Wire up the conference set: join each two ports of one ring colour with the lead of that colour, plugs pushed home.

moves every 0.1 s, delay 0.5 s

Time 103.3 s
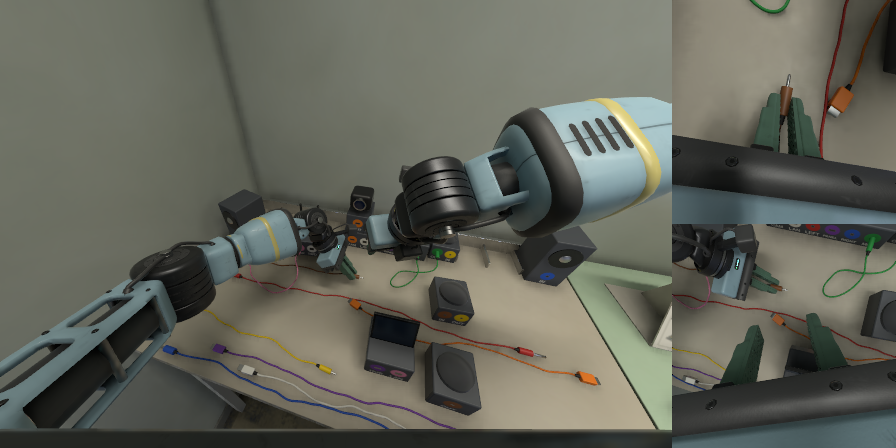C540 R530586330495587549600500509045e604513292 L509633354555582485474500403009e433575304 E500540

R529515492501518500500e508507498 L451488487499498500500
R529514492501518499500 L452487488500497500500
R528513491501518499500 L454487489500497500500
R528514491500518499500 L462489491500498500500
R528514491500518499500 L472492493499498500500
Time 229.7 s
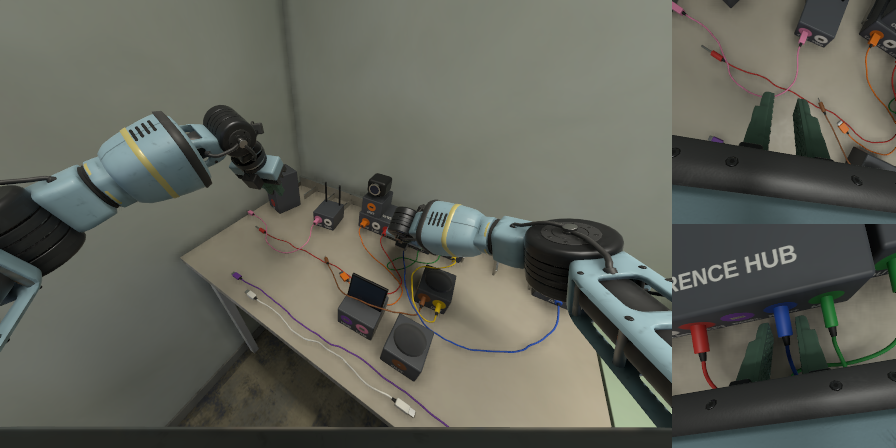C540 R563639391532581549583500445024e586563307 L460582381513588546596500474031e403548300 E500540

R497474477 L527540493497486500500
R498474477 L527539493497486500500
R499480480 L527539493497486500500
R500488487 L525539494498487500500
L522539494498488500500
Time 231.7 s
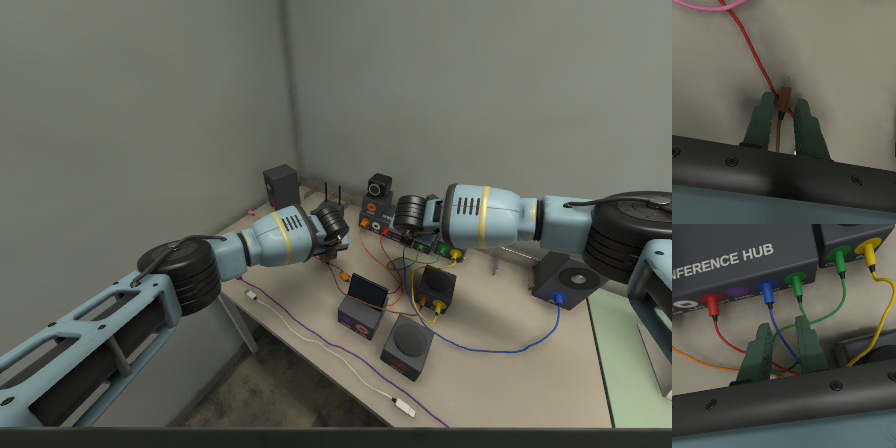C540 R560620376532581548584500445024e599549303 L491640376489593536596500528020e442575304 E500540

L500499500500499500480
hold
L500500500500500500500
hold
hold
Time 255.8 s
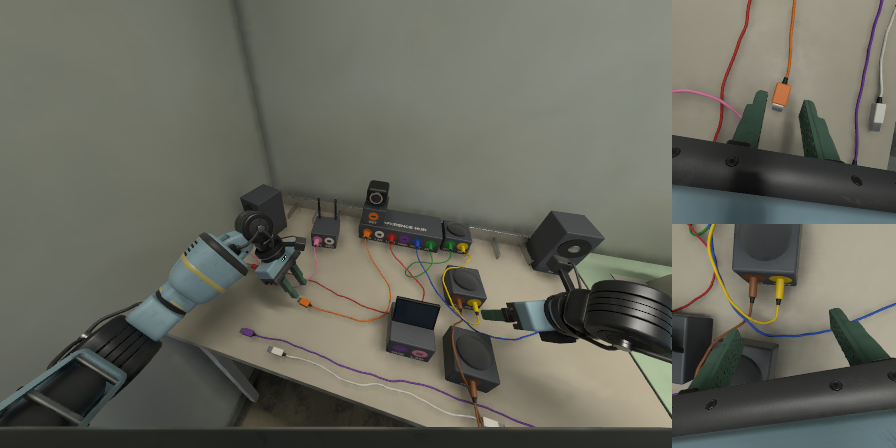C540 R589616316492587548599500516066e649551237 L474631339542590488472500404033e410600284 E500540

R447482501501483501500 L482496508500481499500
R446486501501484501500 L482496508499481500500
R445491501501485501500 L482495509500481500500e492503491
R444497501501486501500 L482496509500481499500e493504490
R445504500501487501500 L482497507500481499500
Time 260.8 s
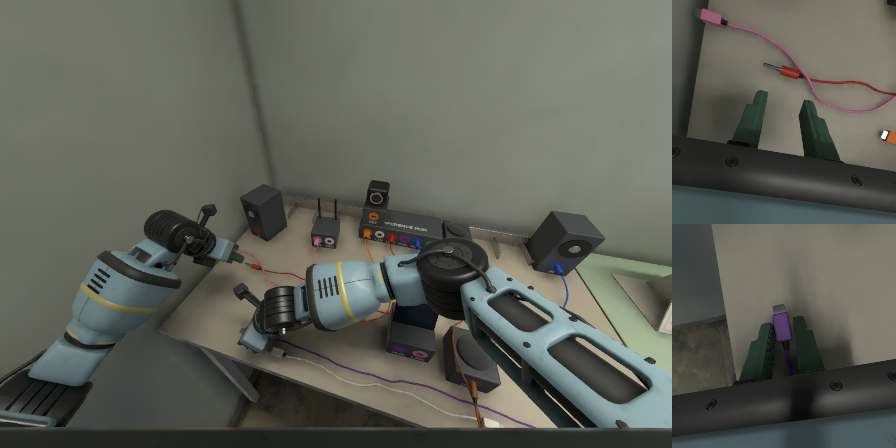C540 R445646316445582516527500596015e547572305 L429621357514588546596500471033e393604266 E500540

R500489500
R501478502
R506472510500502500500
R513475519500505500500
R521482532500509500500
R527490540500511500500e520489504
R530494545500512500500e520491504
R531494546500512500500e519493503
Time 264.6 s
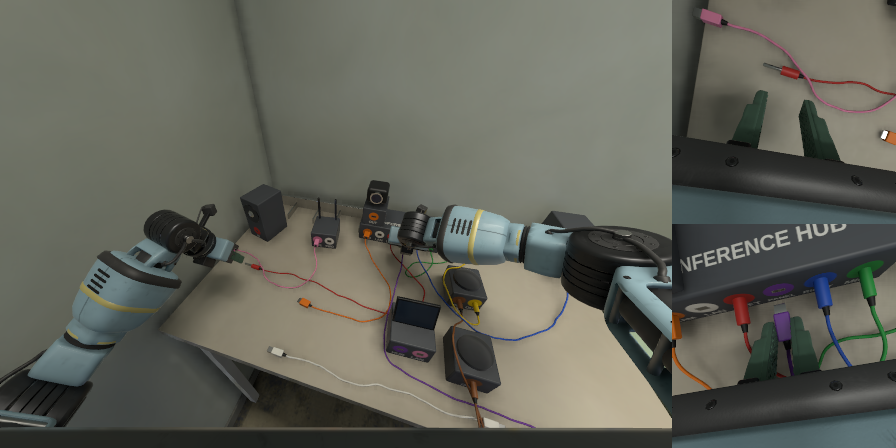C540 R559637386517582555596499472015e598564302 L429621357514588546596500471033e393604266 E500540

R499500500
hold
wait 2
R501501503
R502502506
R502502505
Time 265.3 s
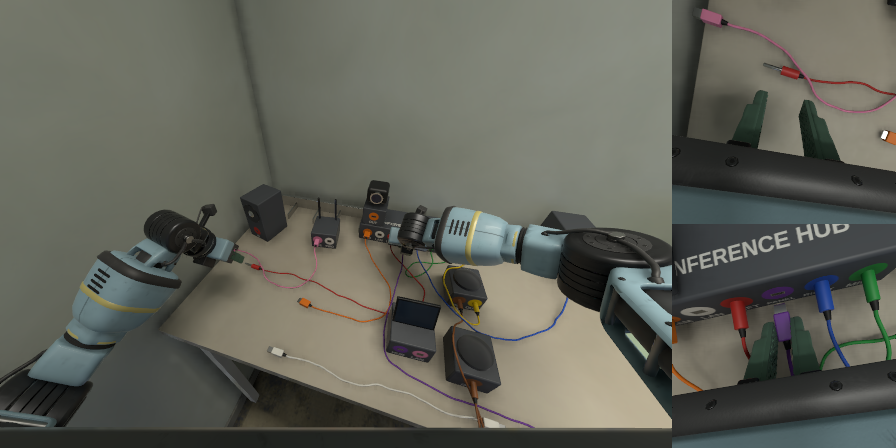C540 R558637386516582555596500472015e598564303 L429621357514588546596500471033e393604266 E500540

hold
hold
hold
R501500503
R503500506
R504500508
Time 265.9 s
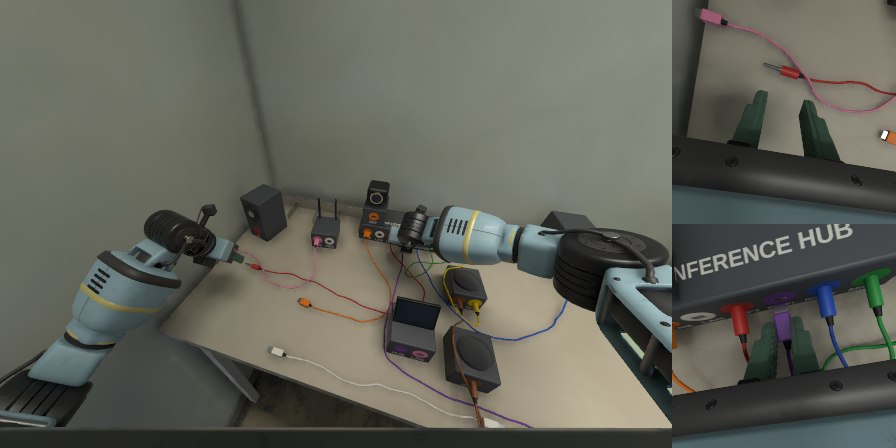C540 R559638388516582555596500472015e597564303 L429621357514588546596500471033e393604266 E500540

R504499508501501500500
R506499509
R509498511
R510498512502501499500
R511498513
R510498511503502498500
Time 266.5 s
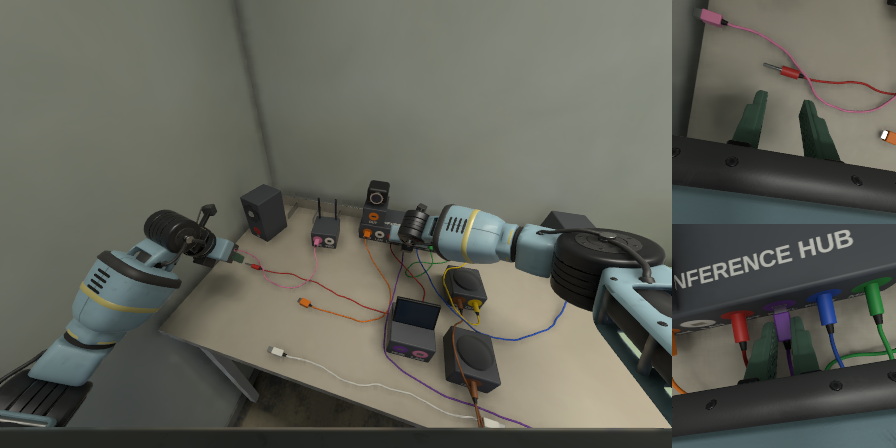C540 R560638390516582555596500472015e595565304 L429621357514588546596500471033e393604267 E500540

hold
hold
R506499506503501499500
R503500502502501499500
R500501500501500499500
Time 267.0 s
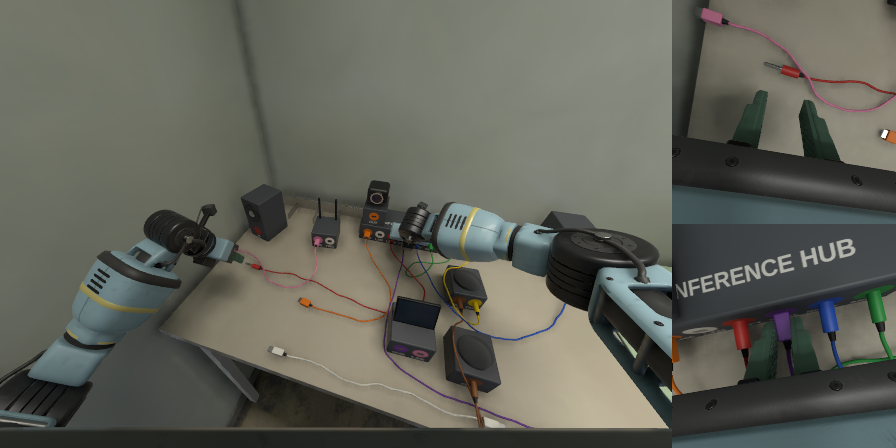C540 R560637392516583554596500472015e595565304 L429620357514588546596500471033e393604267 E500540

R499501498
R499501498
hold
hold
R499501498499500500510
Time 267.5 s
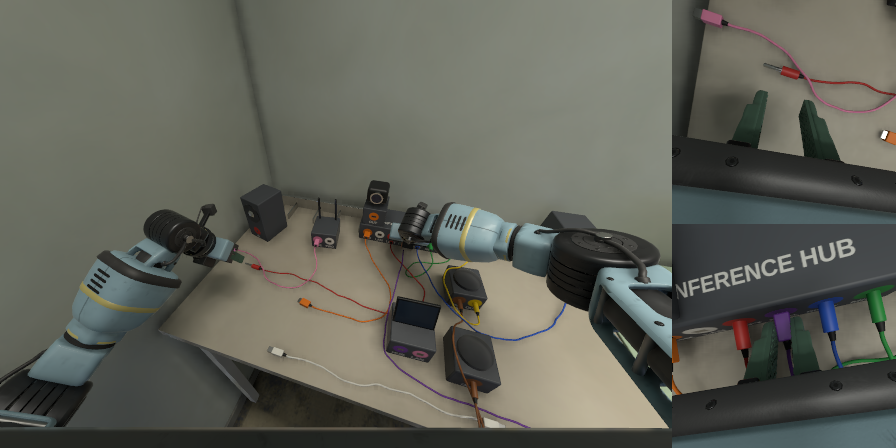C540 R560638391516582555596500472015e595565303 L429621357514588546596500471033e393604266 E500540

hold
hold
hold
R499495497
R497486490
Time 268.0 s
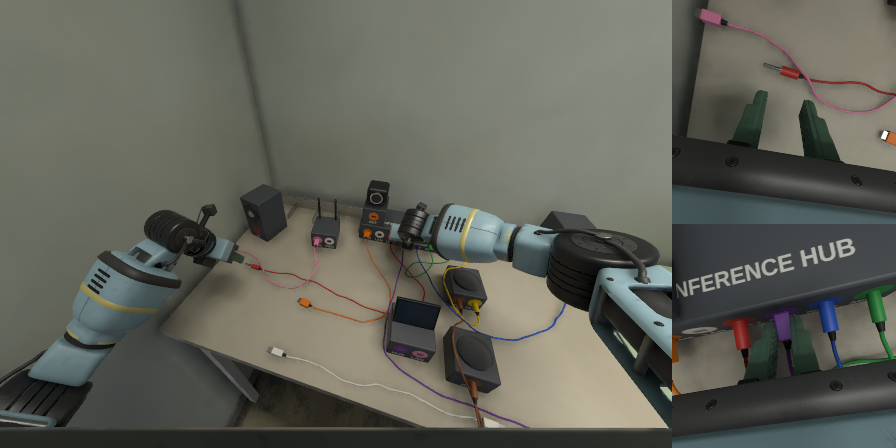C540 R560638391516582555596500472023e595565303 L429621357514588546596500471033e393604266 E500540

R492480484500498501500e513484497
R485481479500495501500
R477486475500491500520
R469494471499486500500
R464497470500483500500
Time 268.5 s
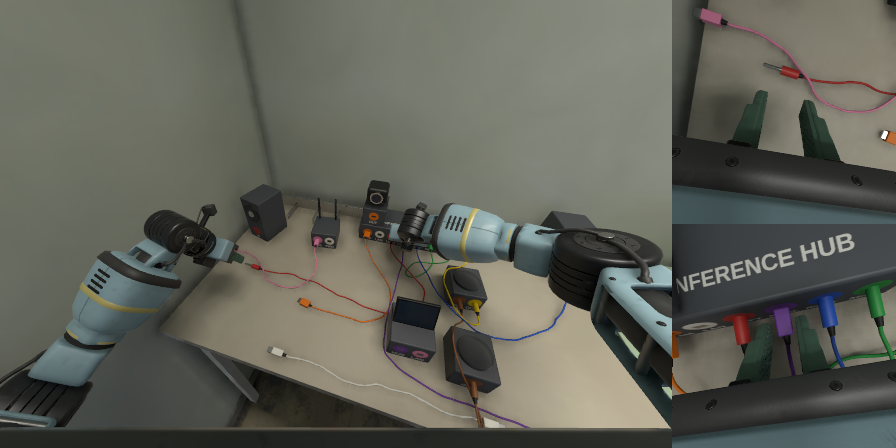C540 R559634387516582555596500472025e597563303 L429621357514588546596500471033e393604266 E500540

R463499470500482500500
R462500470500481500500
R462500469500482500500e499497501
R462500469500482500500e496496503
R462499469499482500500e495498503
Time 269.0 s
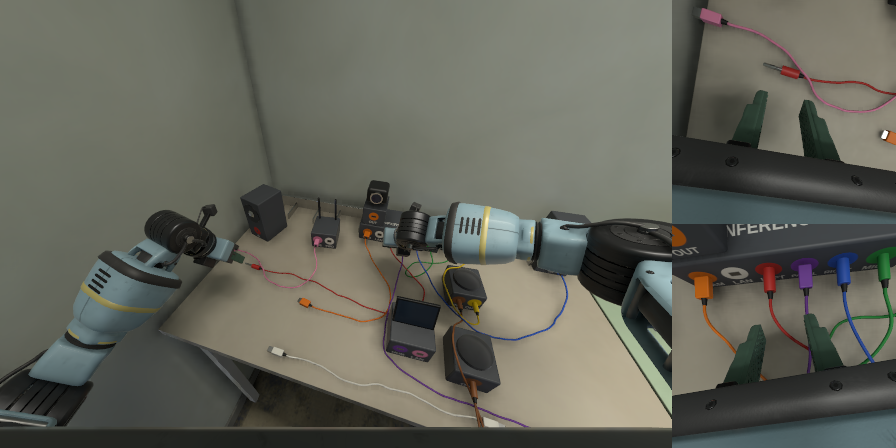C540 R544629373503582558600500495045e603559301 L429621357514588546596500471033e393604266 E500540

R463499469499482500500e494499503
R463499469500482501500e492499504
R463500469500482501500
R463500468500482500500
R463499468500482500500
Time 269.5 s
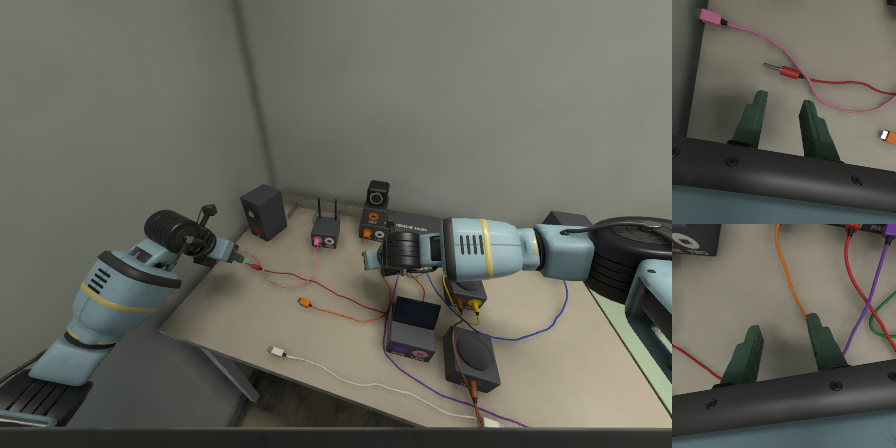C540 R524629356484582555596500529045e602558302 L429621357514588546596500471033e393604266 E500540

R463499468500482500500e484498506
R463499468499482500500e481497507
R463499468500482500500e480497507
R464501468500482500500e479499507
R464499468500482501500e477498507
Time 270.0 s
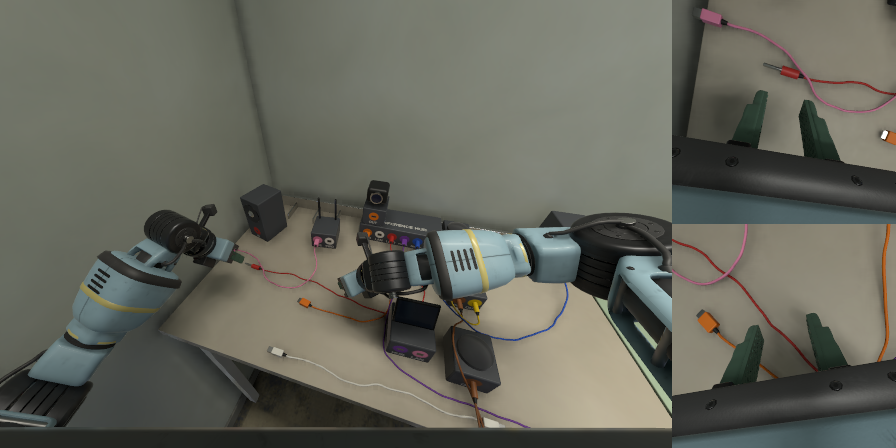C540 R506629340468582548583500556045e596558304 L429621357514588546596500471033e393604266 E500540

R464499467499482501500
R464499467499482500500
R465500468500482500500
R466502469500483500500e470499504
R473509475500486500500e474502502
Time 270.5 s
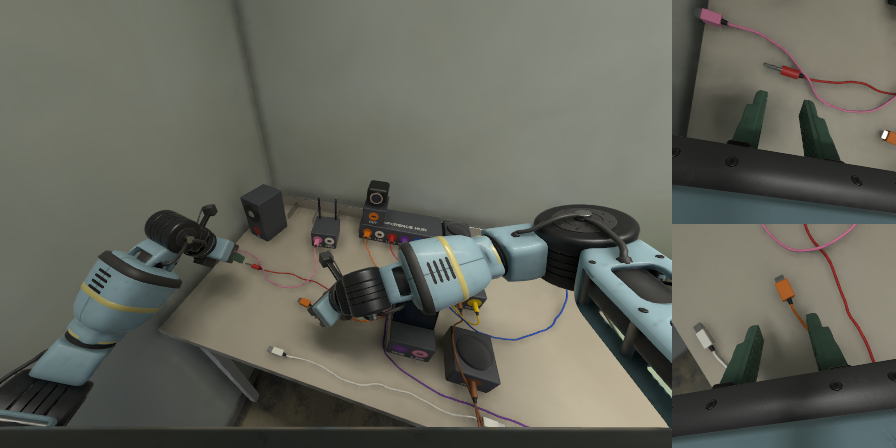C540 R486628323454582534559500580045e584557308 L429621357514588546596500471033e393604266 E500540

R484516485500492500500e483509500
R494516493500496501500
R499509498
R500502500500500500500
hold
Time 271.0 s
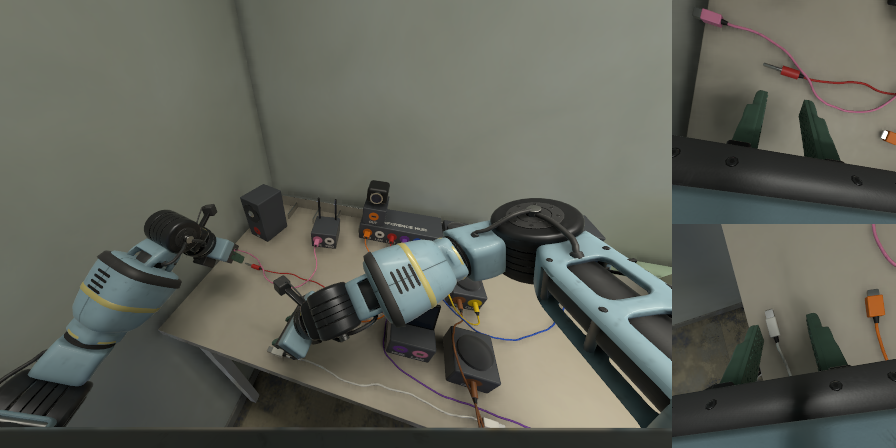C540 R469630306446582518531500595045e569557310 L429621357514588546596500471033e393604266 E500540

hold
R500510501500500500482
R499520501
R499524499
R499520499500501500500e497514497
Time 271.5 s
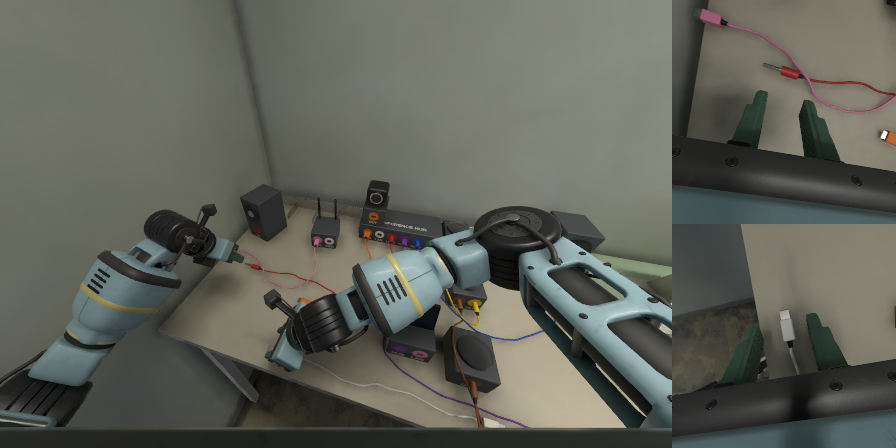C540 R467634304445582516528500596045e567560310 L429621357514588546596500471033e393604266 E500540

R500517500e497510497
R500514500
R500508500
hold
R500502500500500500473
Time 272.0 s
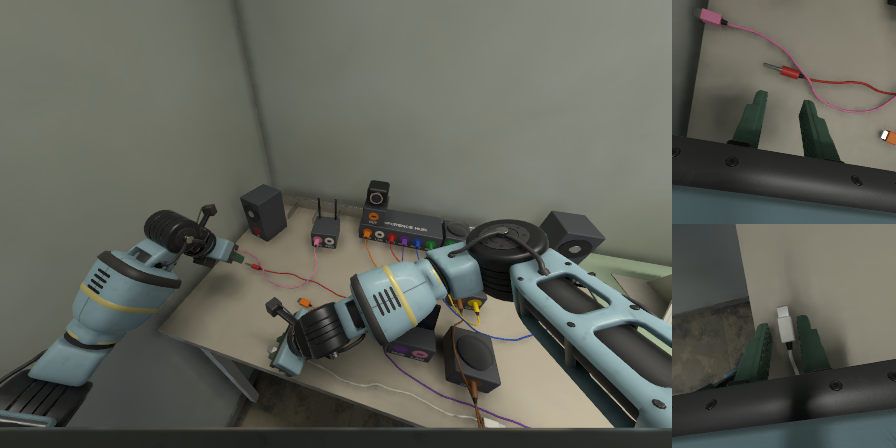C540 R466643304445582516529500596027e566567308 L429621357514588546596500471033e393604266 E500540

hold
hold
hold
hold
hold
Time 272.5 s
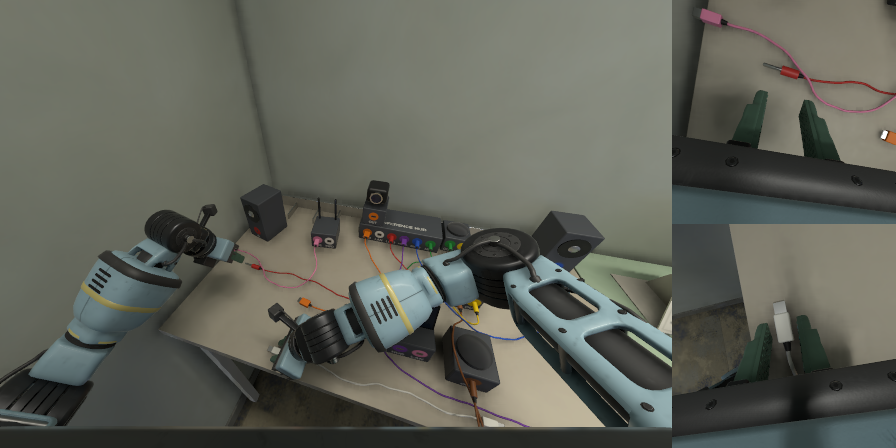C540 R466646304445582517529500596019e566570308 L429621357514588546596500471033e393604267 E500540

R500491501
R499479503
R494471510500503500500e496478505
R489473519500508500500e490480504
R481479531500513500500e482489502
R476487542500517500500e475496500
R474491547500518500500e470499498
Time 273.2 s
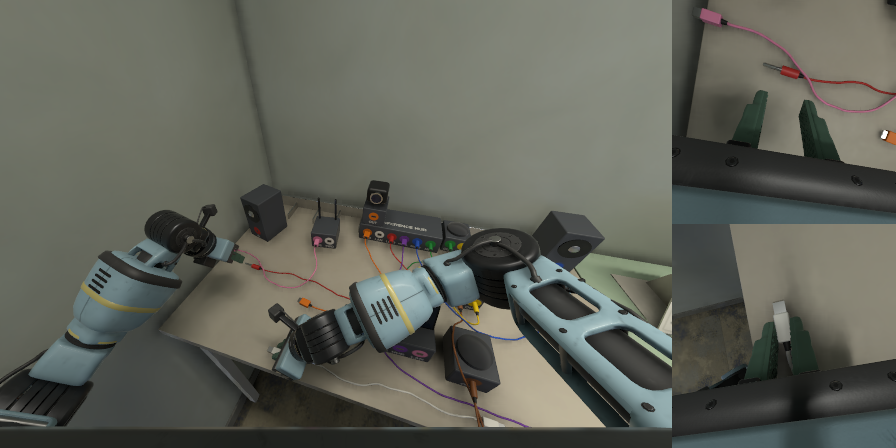C540 R466644304445582517529500596014e566567308 L429621357514588546596500471033e393604266 E500540

R476491547501519500500
R484491545501519500500
R495494542500519500500
R509496540500519500500
R522498536501519500500e503498501
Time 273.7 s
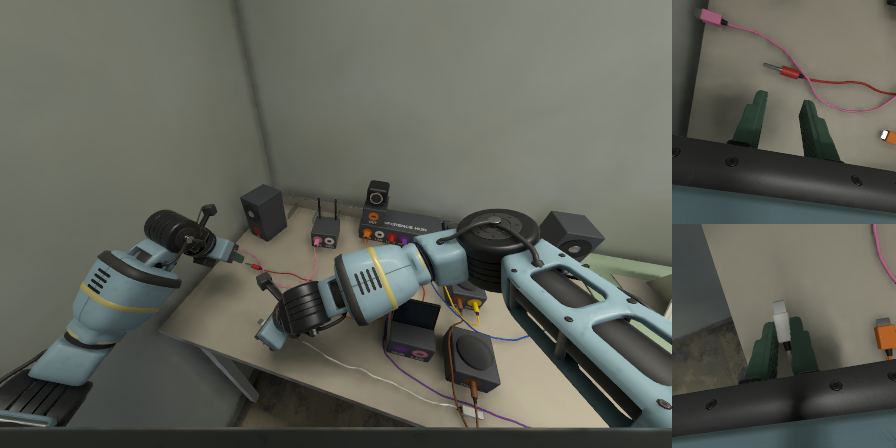C540 R457633319450582527548500587014e556561309 L429621357514588546596500471033e393604266 E500540

R535499532501518500500e515496503
R544500529500517500500e525497504
R549501527500517500500e529498504
R550502526500517500500e528499503
R550502525500517499500e527499502
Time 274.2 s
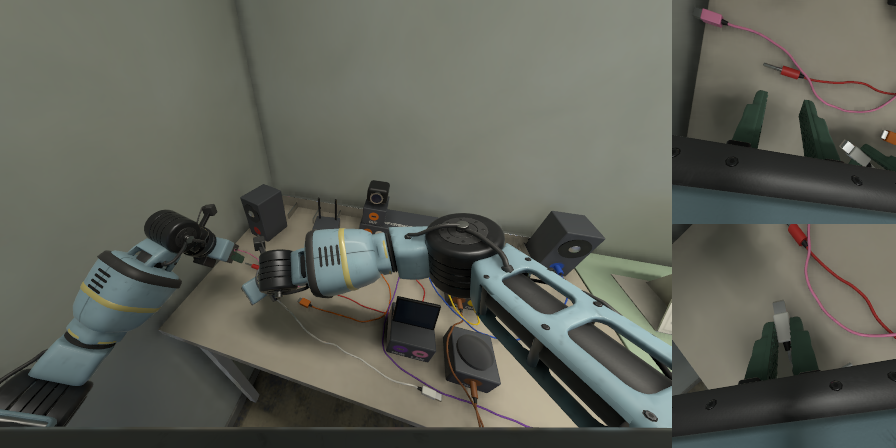C540 R454629342462582543576500565014e549562308 L429621357514588546596500471033e393604266 E500540

R550502525500517499500e526499500
R550502524500517500500e525500499
R550501525500517500500e523499499
R550502524500516500500e521500498
R550502524500516499500e519500498
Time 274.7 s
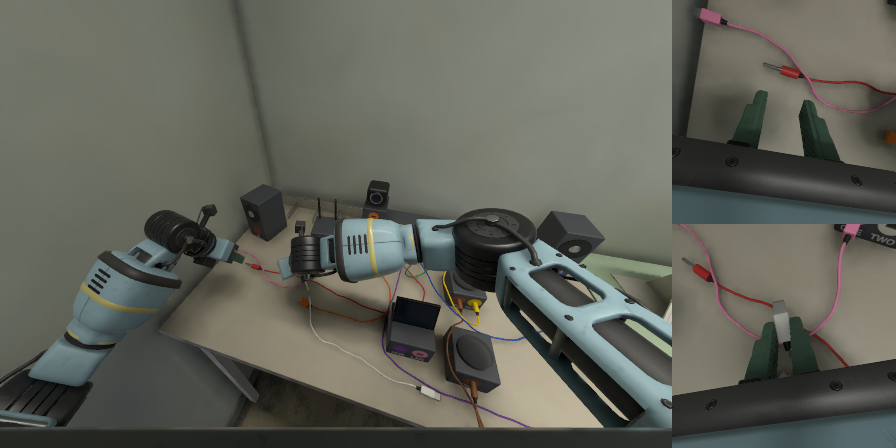C540 R478629358478582553593500538014e563561309 L429621357514588546596500471033e393604266 E500540

R550500525500517499500e517499498
R550503524500517500500e515502498
R549502525501517500500e513502498
R547503524501516500500e509502498
R537508521500512500500
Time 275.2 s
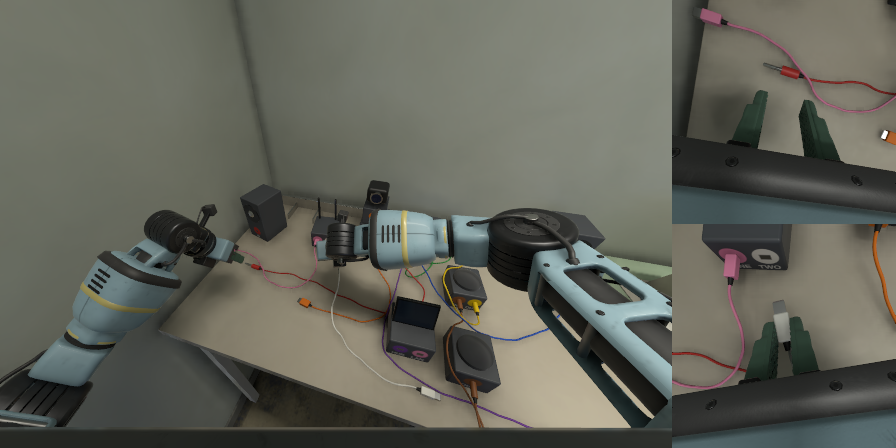C540 R508630373497582557600500504014e575561309 L429621357514588546596500471033e393604266 E500540

R524510519500507500500
R513514516500503499500
R507514513
R504508508
hold
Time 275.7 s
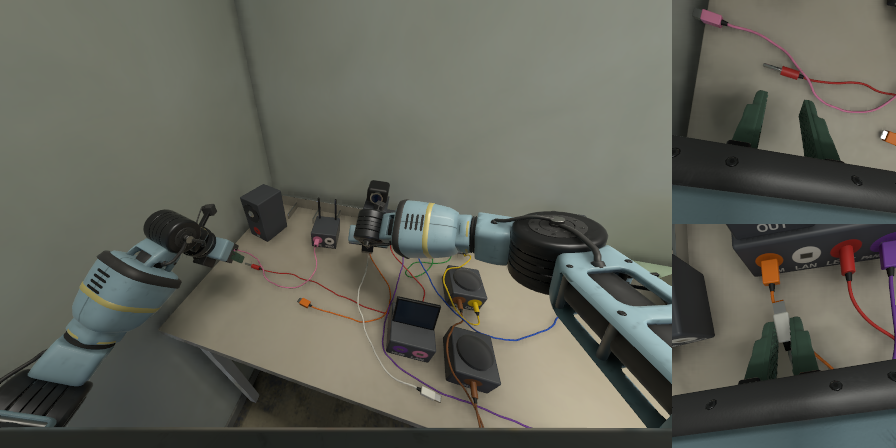C540 R533632386514582556597500475014e581562308 L429621357514588546596500471033e393604266 E500540

R500500500
hold
hold
hold
R501502503500501501500
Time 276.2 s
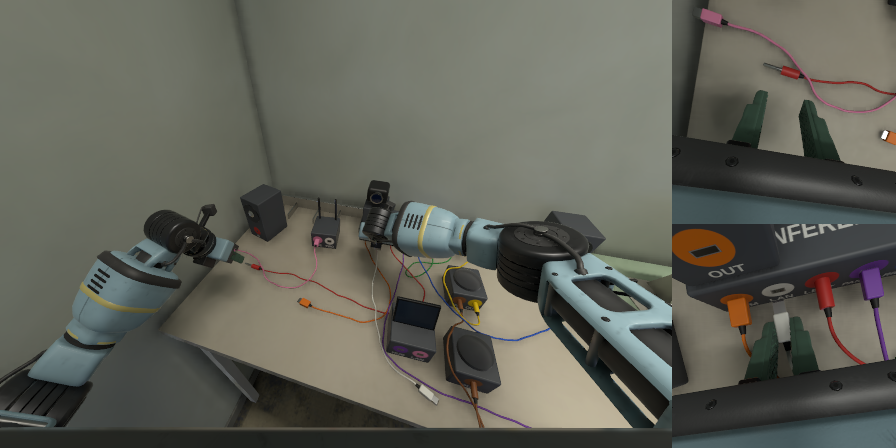C540 R537637391516582555596500473014e577566308 L429621357514588546596500471033e393604266 E500540

R502503505
R501502504500501500500
hold
R500500500
hold
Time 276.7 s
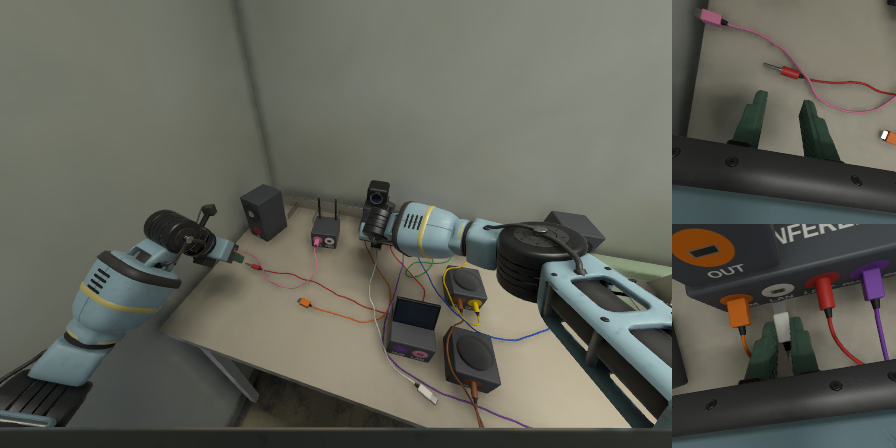C540 R537638392516582555596500472014e577566308 L429621357514588546596500471033e393604266 E500540

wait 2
R502500505
R504499510
R504499510
R506499509
R508499510502500499500
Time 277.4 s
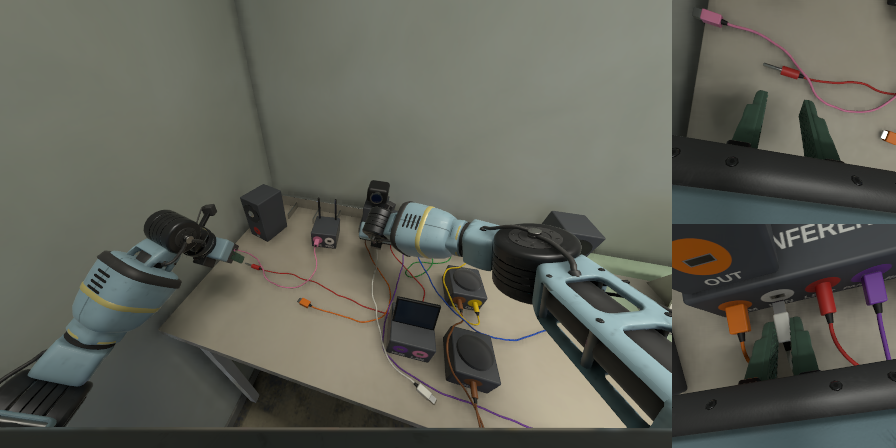C540 R537638393516582555596500472014e576567308 L429621357514588546596500471033e393604266 E500540

R509499511
R511498512502502498500
R511498511
R511498511
hold
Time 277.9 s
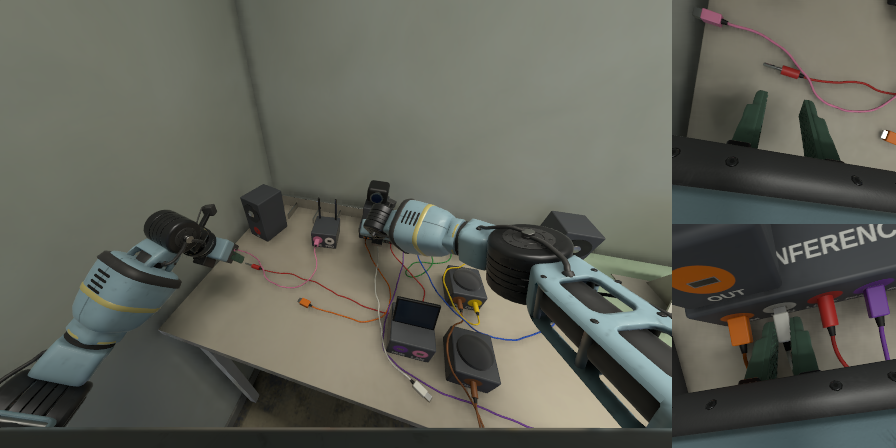C540 R539638396516582555596500472014e574567308 L429621357514588546596500471033e393604267 E500540

hold
R507499507503501499500
R503500503503500499500
R500501500502500499500
R499501499501500500500
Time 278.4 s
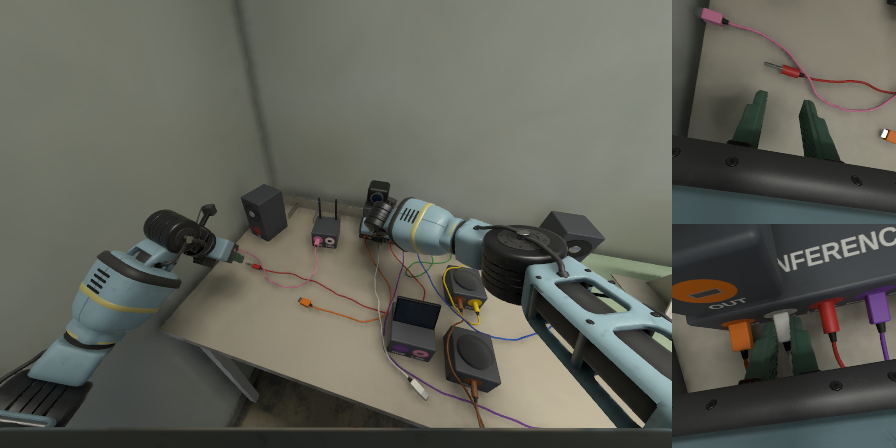C540 R539638398516583554596500472014e572568309 L429620357514588546596500471033e393604267 E500540

R498501499
hold
hold
R499501498500499500510
hold
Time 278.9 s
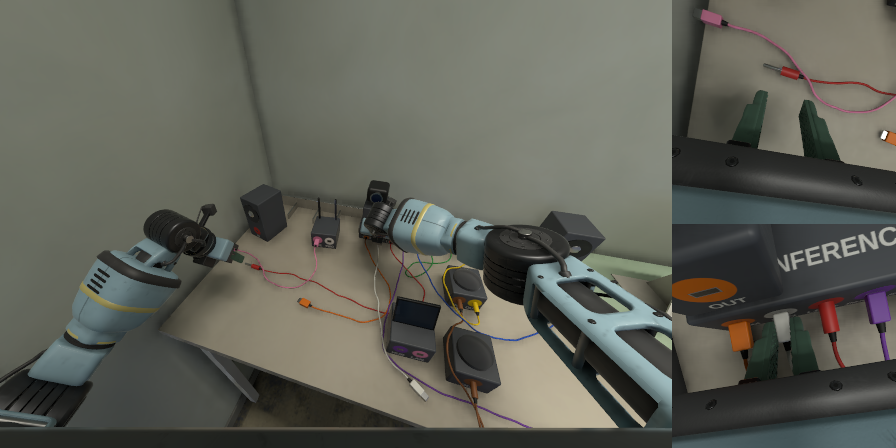C540 R539638397516582555596500472014e573567308 L429621357514588546596500471033e393604266 E500540

hold
R500499500
R500498500
R498490494
R496479488
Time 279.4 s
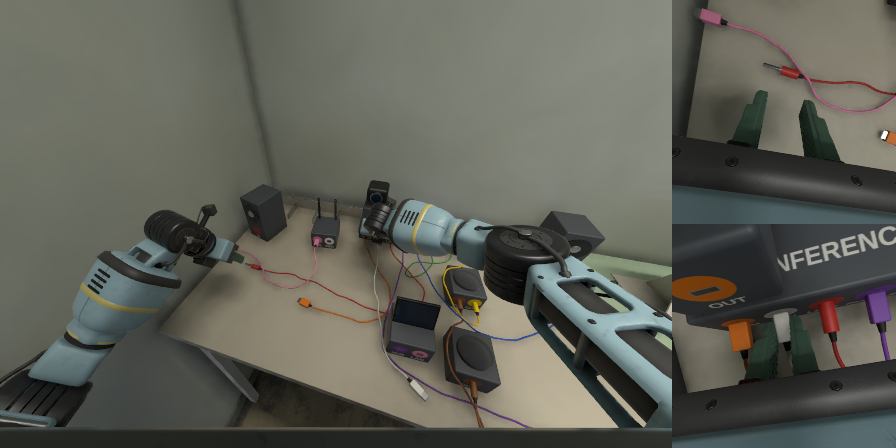C540 R538638397516582556596500472022e573568308 L429621357514588546596500471033e393604266 E500540

R496470487
R497464489
R498456494
R499451498e508471501
R500457500
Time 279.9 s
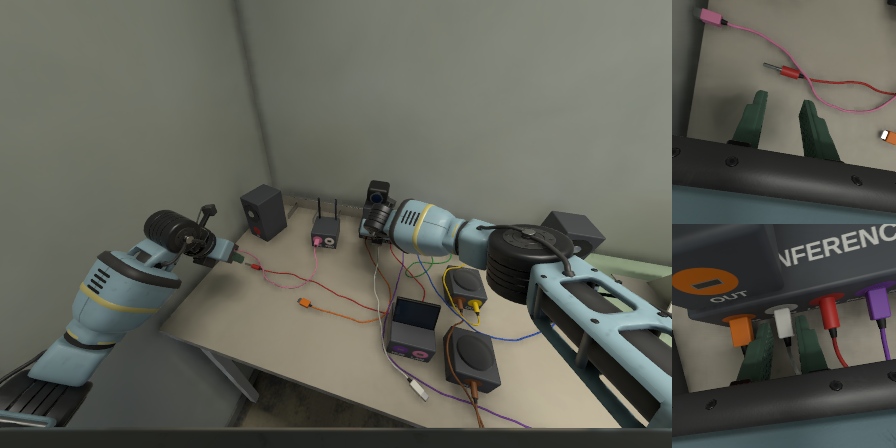C540 R538636395516582555596500473024e577564308 L429621357514588546596500471033e393604266 E500540

R500468500
R500485500
R500494501
hold
hold
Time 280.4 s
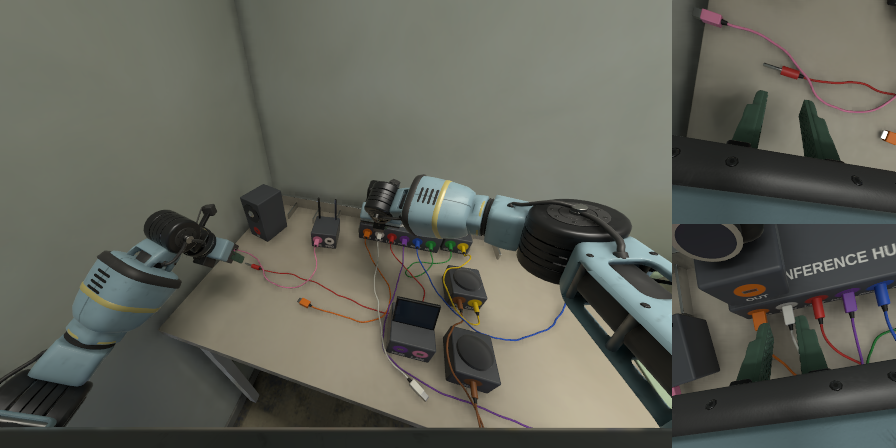C540 R536613391516581556596500473024e583551308 L429621357514588546596500471033e393604266 E500540

B500500499
B497500493
B493501481
B488502466
B484503453
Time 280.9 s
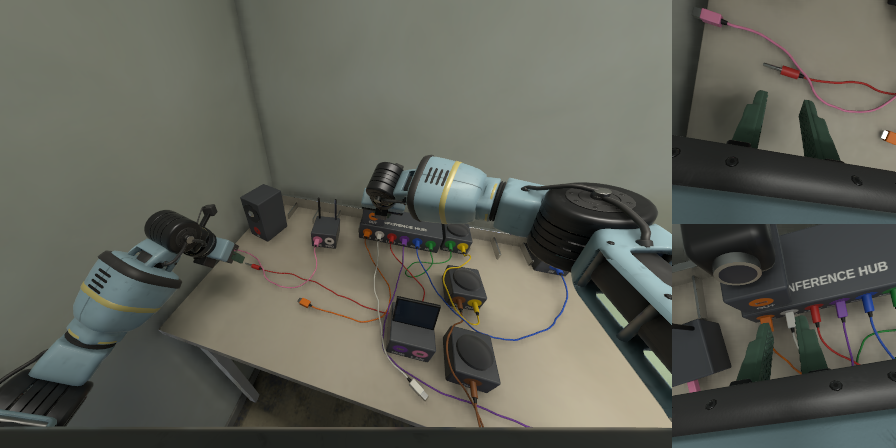C540 R537607391516582555596500473024e584549309 L429621357514588546596500471033e393604266 E500540

B481504442
B478505434
B476505429
B475506426
R500499499 B475506426
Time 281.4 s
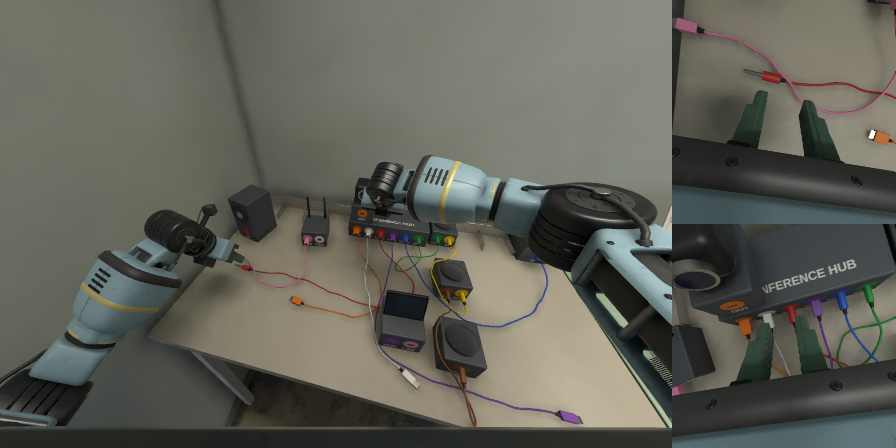C540 R537607391516582555596500472024e583549308 L429621357514588546596500471033e393604266 E500540

B476505429
B478505435
B481504443
B485503454
B489502467
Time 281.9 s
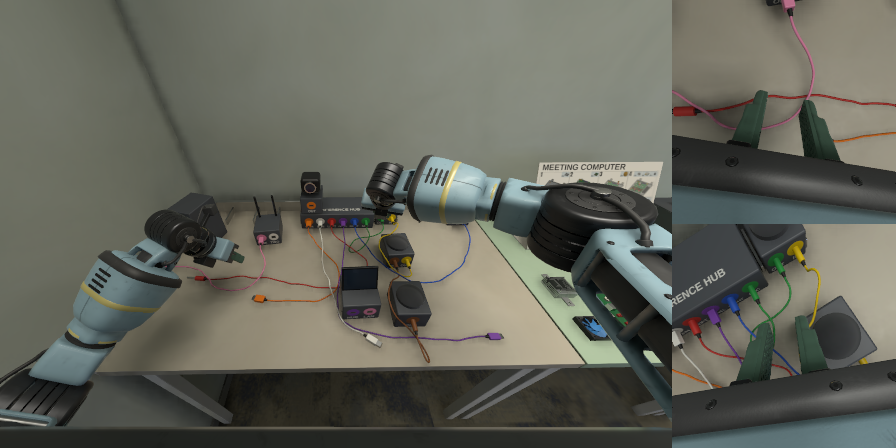C540 R537607391515582556596500473024e583550309 L429621357514588546596500471033e393604267 E500540

B494501481
hold
hold
hold
hold
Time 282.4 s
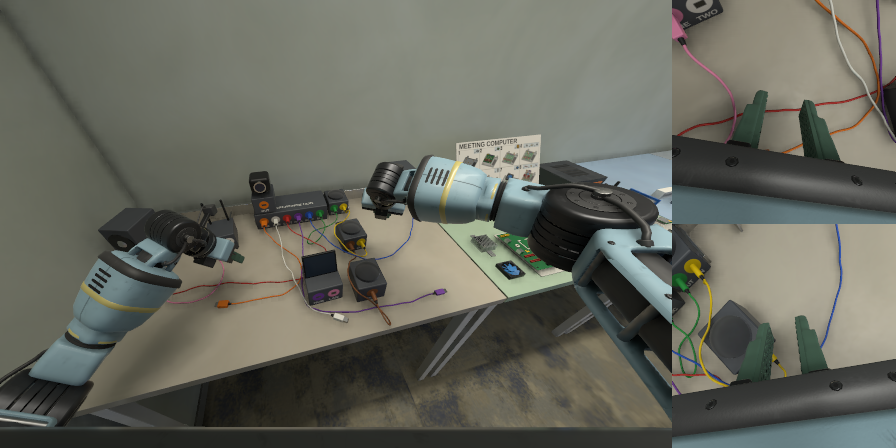C540 R537607391515582556596500473024e584549309 L429621357514588546596500471033e393604267 E500540

hold
R506503494500504500520 L507499497499495500500
R512507487500509500500 L514498494498490501500
R519510481500513500500 L521497491497487501500
R523511477500516500500 L525496489496484501500e511497513
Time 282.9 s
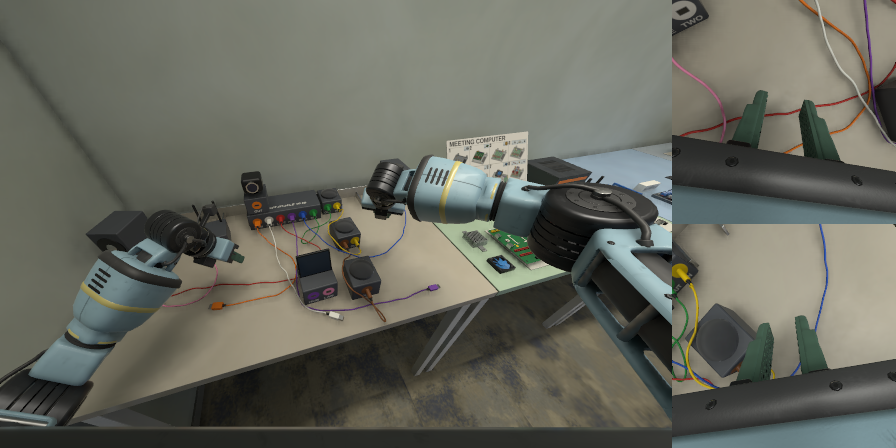C540 R537607391516582555596500473024e584549308 L429621357514588546596500471033e393604266 E500540

R524513475500517500500 L527496487495482500500e507491517
R523513475500517500500 L527495488495482500500e507488520
R524514474499518500500 L528497487495483500500e510489520
R524512474500518500500 L527496488495482500500e512488521
R524512474500517500500 L527497487495482499500e514489520
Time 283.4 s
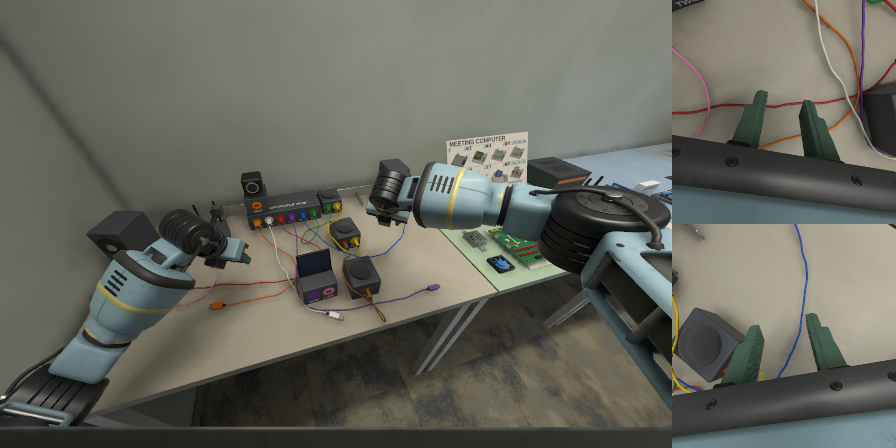C540 R544611384525582552590500456044e589551307 L437620353505590543599500490033e398605270 E500540

R523513474499517500500 L528498487495482498500e515489520
R522512474499518500500 L528498487496482498500e516489519
R523513474499518500500 L528500487496483498500e518489518
R523513474500517499500 L529502487496483498500e519490516
R523513474500517499500 L528503487495482498500e519490515
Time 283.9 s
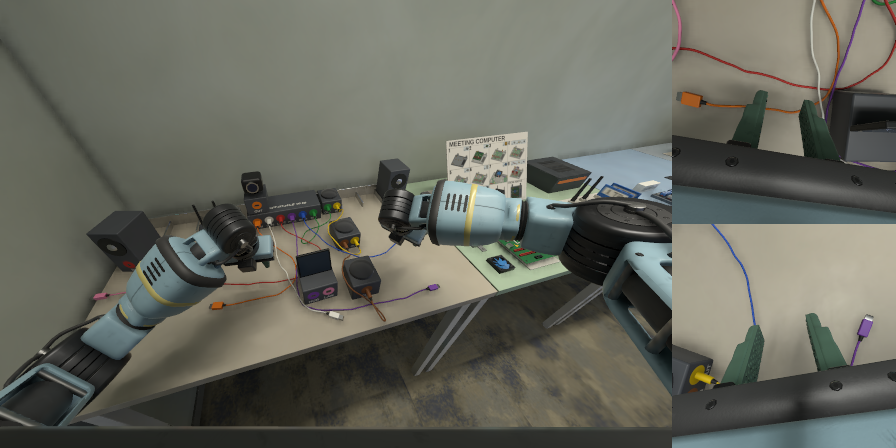C540 R557618370540582541571501430044e596554305 L452618347491593535597500523033e403599281 E500540

R521516474499517500500 L528505486495482497500e519491514
R519518477499515500500 L528506487496482497500e518492512
R513520485500510500500 L529507487497482497500e519493511
R506520493500505500500 L529508487497482496500e518493510
R502514497 L529510486496482496500e518493509
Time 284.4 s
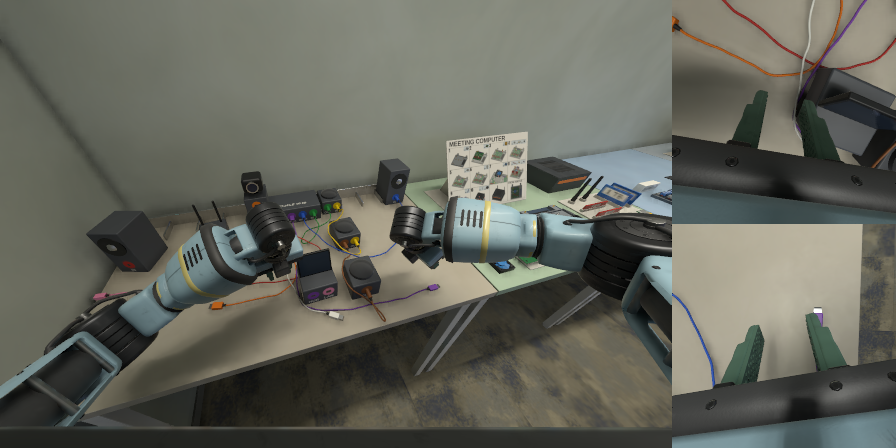C540 R571626355552582524542500409044e603558301 L468619339484596522583500556033e412593290 E500540

L529509487497483496500e518492508
L530508487497483496500e518491507
L530509486497482496500e517492507
L529511487498482496500e516493506
L527513488498484496500e514495505
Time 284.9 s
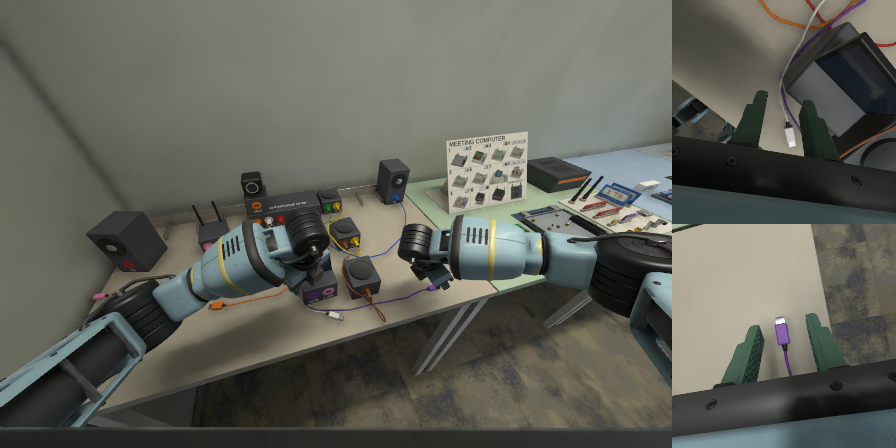C540 R576634349555582517530500404044e605563299 L484623332485598511559500581033e422589296 E500540

L519517492499489497500e510500501
L509521496499494498500
L503515499
hold
L500500500
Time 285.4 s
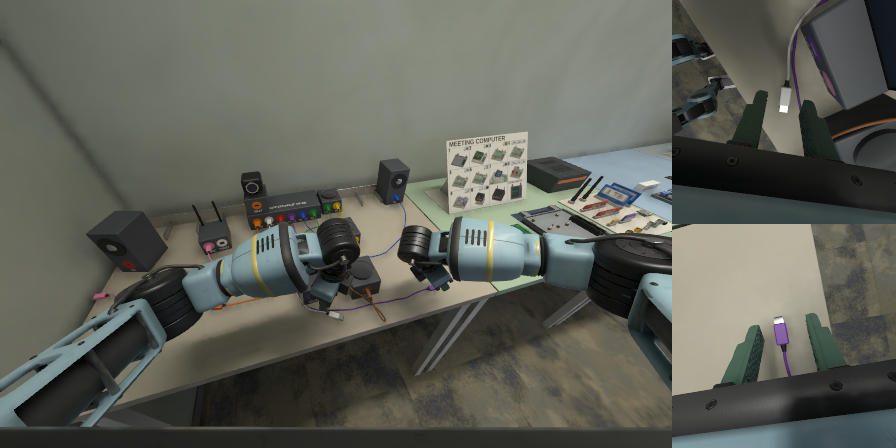C540 R575634349555582517530500405044e605563299 L498628326489599504534500594033e432585300 E500540

hold
L499501500500500500489
L499509503
L499518505500501500500
L500520504
L499518503
